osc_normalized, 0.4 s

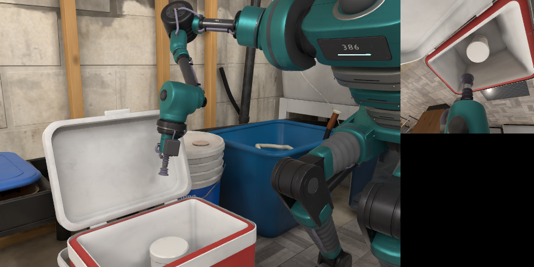R 469 -281 409, 21 -2 -98, -92 34 -20, 40. Camera 856 332 675, -62 -76 -23, -78 63 0

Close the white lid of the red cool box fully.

[0.001, -0.290, 0.534, 0.169, -0.158, -0.139, -1.00]
